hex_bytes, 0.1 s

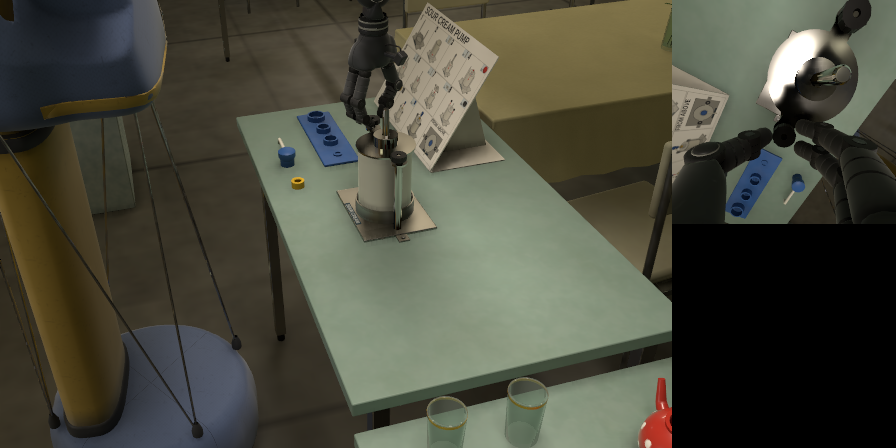R 58 682 1459, 0 100 0, -75 0 -66, 29, tips 0 -27 176, 15 24 178, -15 24 178. Base. Camera 876, -2 55 84, 100 3 0

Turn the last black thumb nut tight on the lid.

7FB7FC8027FE7FF5AFCB0800800800800800800800800800800800800
